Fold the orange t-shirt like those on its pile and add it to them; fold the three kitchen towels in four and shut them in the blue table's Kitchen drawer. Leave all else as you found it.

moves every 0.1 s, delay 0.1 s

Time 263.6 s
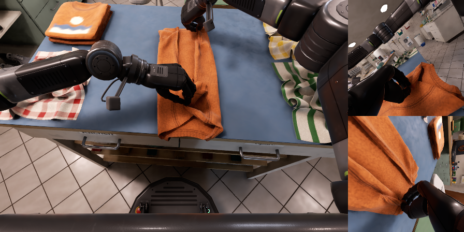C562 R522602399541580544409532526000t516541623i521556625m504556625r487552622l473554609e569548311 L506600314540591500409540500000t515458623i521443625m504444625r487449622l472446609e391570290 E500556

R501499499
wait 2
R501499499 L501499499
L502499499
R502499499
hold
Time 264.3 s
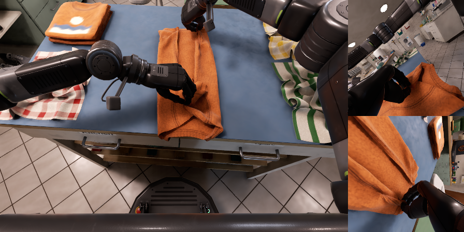C562 R522602400541580544409532526000t516541623i521556625m504556625r487552622l473554609e569548311 L506600314540591500409540500000t515458623i521443625m504444625r487449622l472446609e391570291 E500556

hold
hold
R498499498 L498501500
R496500499 L495502501
R494500499 L493503502
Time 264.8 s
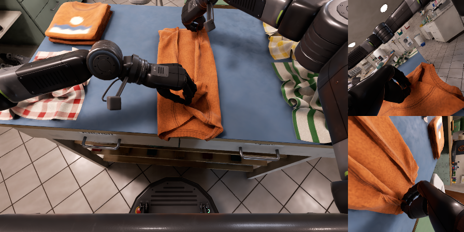C562 R522602399541580544409532526000t516541623i521556625m504556625r487552622l473554609e568548311 L505600314540592500408540500000t515458623i521443625m504444625r487449622l472446609e391570290 E500556

R494500499 L493503501
R495500499 L494502501
R496500499 L495502500
R497500499 L496501500
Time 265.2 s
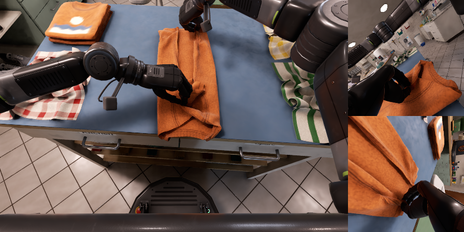C562 R520603400541580544409532526000t516541623i521556625m504556625r487552622l473554609e567548312 L503601315540591500409540500000t515458623i521443625m504444625r487449622l472446609e389571288 E500556

R498499498 L497501500
R499500498500499502500t500501500i500499500r500501500l500501500 L498500500500500502500t500497499i499504499m500502500r500498500l500499500
R501499498500497504500t499496501i500502500m500502501r500505500l499505500 L500499500500500505500t500504501i500500499m500498501r500494500l500494500
R501499499500496506500t499493501i500503500m500503501r500507500l500506500 L501499499500500507500t500508502i500497500m500497501r500493499l500493500
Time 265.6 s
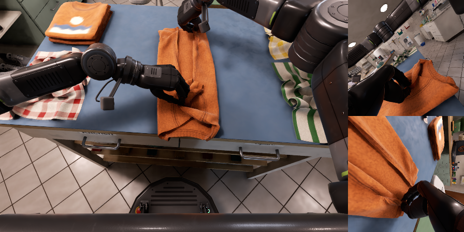C562 R519603399539581544408531525000t516541624i521556625m504556625r487553622l473555609e568549312 L501602315539592500408539500000t515458623i521443625m504444625r487448622l472446609e389570289 E500556

R502499499501496507500l500506500 L501499499500500508500r500493500l500494500
R501500498500497507500t500493500i500504500m500505500r500506500l500506500 L501499499500500508500t500508501i500494501m500495500r500493500l500493500
R502500498500497506500t500497500i500502500m500502500r500503500l500503500 L501498499501500508500t500503500i500498500m500498499r500497500l500497500
R501498499500497506500t500495500i500505500m500505500r500505500l500506500 L501498499501500507500t500506500i500495500m500494500r500494500l500494500
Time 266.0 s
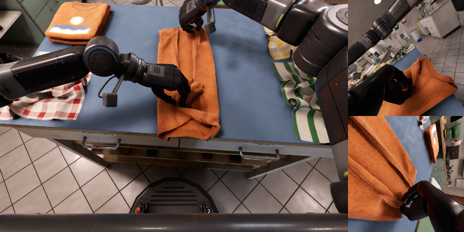C562 R519604399530584546405523521012t515533624i521560625m504561625r487561622l472563609e571551311 L501602315529596500404529500013t515467625i521439625m504439625r487439622l472437609e391567292 E500556

R502499499500496506500t500498500i500503500m500502500r500503500l500503500 L500498499500500507500t500502500i500499500m500498500r500498500l500498500
R501499498500496507500t500494500i500506500m500506500r500506500l500506500 L500499499500500507500t500507500i500494500m500494500r500494500l500494500
R500499498500497506500t500498500i500502500m500502500r500502500l500502500 L501499499500500507500t500502500i500498500m500498500r500498500l500498500
R499498499500498505500t500496500i500503500m500504500r500503500l500503500 L499499499500500505500t500504500i500495500m500496500r500496500l500496500
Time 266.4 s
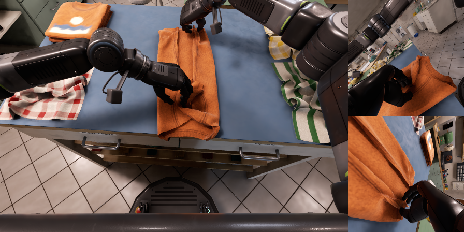C562 R518604399520586547402514516022t515529624i521565625m504565625r487566622l472568609e574554310 L501602315520598500402520500022t515472624i521435625m504434625r487434621l472432609e394563295 E500556

R497499499500498503500i500502500r500502500l500502500 L498499499500500504500i500498500m500498500r500498500
R495499499500499502500 L495500499t500503500i500497500m500497500r500497500l500497500
R492499499501499502500t500498500i500502500m500501500l500502500 L494500499500500502500
R491499499501499502500m500501500r500501500l500501500 L492500500500500502500
